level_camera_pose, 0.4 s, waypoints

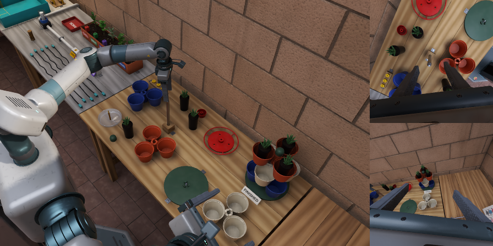R 120 682 288, 57 57 59, 54 29 -79, 128. L -64 1048 1084, 6 100 -2, -15 -1 -99, 71. Base. Camera 1340, 2 76 65, 100 -2 0
R530670322557557559554529421128 L484762521506600498485499401071 B500500500

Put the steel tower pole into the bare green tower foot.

L483768523500600500489500401071
